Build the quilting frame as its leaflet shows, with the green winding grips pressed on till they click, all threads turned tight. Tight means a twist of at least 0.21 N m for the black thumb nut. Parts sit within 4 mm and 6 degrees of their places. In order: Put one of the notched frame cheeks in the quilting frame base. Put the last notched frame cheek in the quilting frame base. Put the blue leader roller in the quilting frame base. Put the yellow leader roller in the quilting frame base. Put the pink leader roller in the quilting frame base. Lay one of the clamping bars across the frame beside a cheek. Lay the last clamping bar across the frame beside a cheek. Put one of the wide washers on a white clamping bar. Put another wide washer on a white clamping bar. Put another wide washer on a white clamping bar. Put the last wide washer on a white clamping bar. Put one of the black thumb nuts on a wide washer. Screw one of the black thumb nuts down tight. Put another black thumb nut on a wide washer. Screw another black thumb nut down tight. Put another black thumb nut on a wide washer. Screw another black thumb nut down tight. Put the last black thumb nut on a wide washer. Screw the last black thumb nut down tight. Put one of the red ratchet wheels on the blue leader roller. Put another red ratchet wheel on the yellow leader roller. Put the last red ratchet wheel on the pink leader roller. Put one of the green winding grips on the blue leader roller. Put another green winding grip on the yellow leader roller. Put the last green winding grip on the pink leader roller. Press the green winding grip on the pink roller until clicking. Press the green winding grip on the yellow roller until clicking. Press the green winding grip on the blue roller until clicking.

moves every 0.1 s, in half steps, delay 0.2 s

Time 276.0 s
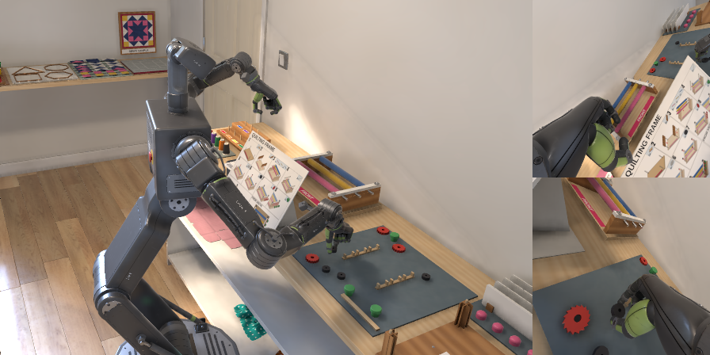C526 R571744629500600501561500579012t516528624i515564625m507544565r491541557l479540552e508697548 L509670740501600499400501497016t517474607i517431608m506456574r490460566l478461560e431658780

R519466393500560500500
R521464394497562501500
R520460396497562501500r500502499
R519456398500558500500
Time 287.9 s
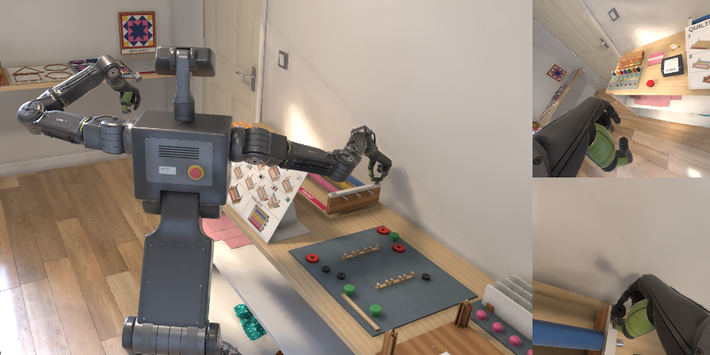C526 R625729734500600500597500523012t515528624i515564625m507545563r490543556l478541551e571683657 L382670726501600500469501405016t517474607i517431608m506456574r490460566l478461560e317658667

R504470492
R506472490
R504482492
hold
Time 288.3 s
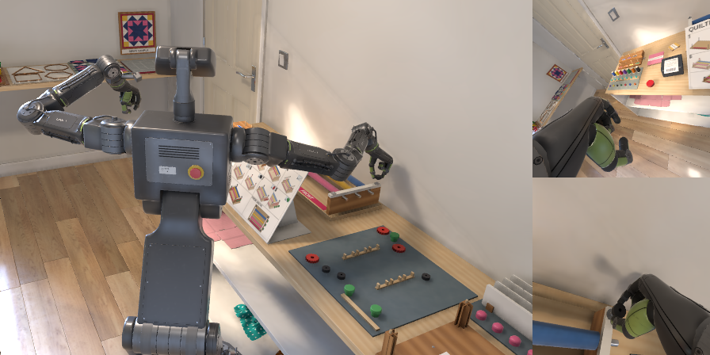C526 R626725733500600500597500523012t515528624i515564625m507545563r490543556l478541551e572681656 L382670726501600500469501405016t517474607i517431608m506456574r490460566l478461560e317658667

hold
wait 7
R496504500
R492512502
R492518502
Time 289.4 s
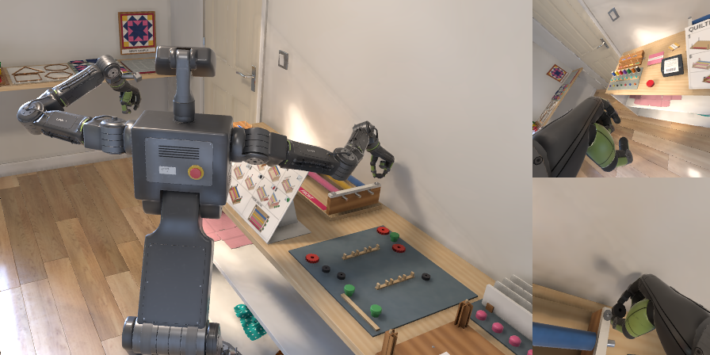C526 R626725733500600500597500523012t515528624i515564625m507545563r490543556l478541551e572681656 L382670726501600500469501405016t517474607i517431608m506456574r490460566l478461560e317658667

R494514500
R496508498
hold
R498496498
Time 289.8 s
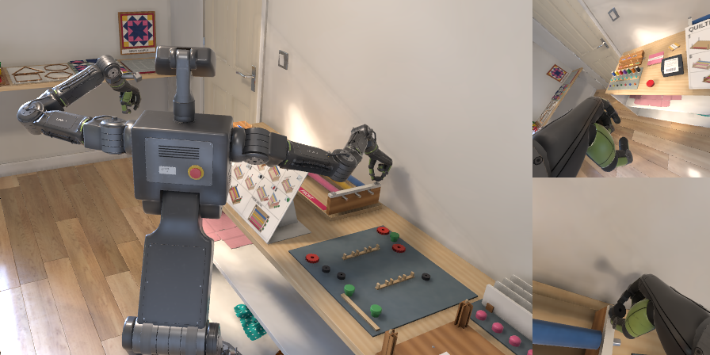C526 R625728734500600500597500523012t515528624i515564625m507545563r490543556l478541551e571682656 L382670726501600500469501405016t517474607i517431608m506456574r490460566l478461560e317658667

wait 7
R498500498
R498504498
R498506498
R498506498
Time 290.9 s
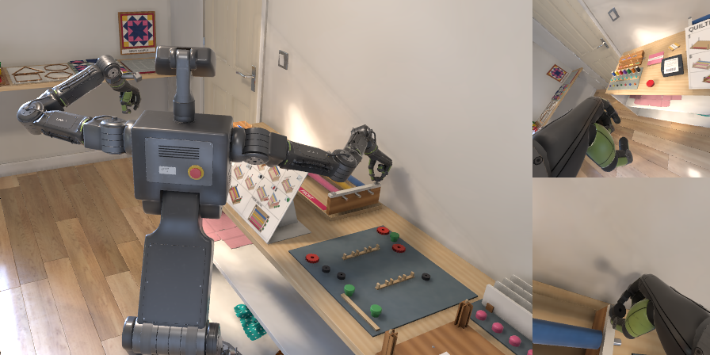C526 R625729734500600500597500523012t515528624i515564625m507545563r490543556l478541551e571683656 L382670726501600500469501405016t517474607i517431608m506456574r490460566l478461560e317658667

R498506498
R498506498
R498496498
hold
